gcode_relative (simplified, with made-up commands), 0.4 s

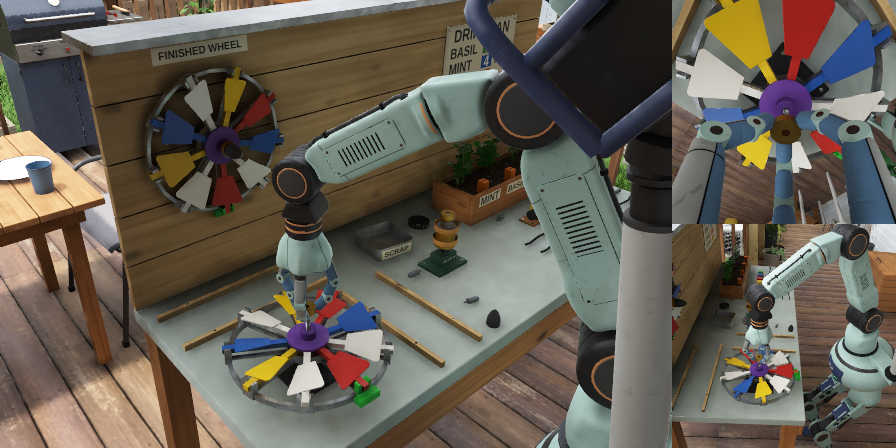R 446 89 990, 0 0 -100, -100 6 0, 26, tips 0 -19 146, 19 11 146, -18 11 146. Base. Camera -53 729 1607, 49 -72 -49, -82 -57 0

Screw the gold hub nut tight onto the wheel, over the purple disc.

G91 G1 X-0.8 Y-0.4 Z-2.1 A-0.3 B-0.6 C0.0 S10.7
